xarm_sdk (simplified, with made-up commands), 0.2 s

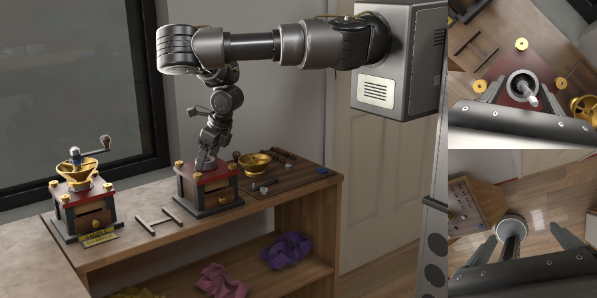R 454 -282 368, 0 0 -100, 0 -100 0, 110. L 427 450 137, 33 20 -92, 53 -85 1, 70. Base. Camera -781 1090 674, 81 -47 -35, -52 -85 -5
right.set_servo_cartesian([454.3, -282.2, 368.0, 180.0, 0.0, 0.0])
right.set_gripper_position(850)
left.set_servo_cartesian([427.3, 449.6, 136.7, 179.7, -23.0, 31.9])
left.set_gripper_position(542)
base.move(0.0, 0.0, 0.0)

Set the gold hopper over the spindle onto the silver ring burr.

right.set_servo_cartesian([454.4, -282.3, 367.9, 180.0, 0.0, 0.0])
left.set_servo_cartesian([427.4, 449.6, 141.5, 179.7, -23.0, 31.9])
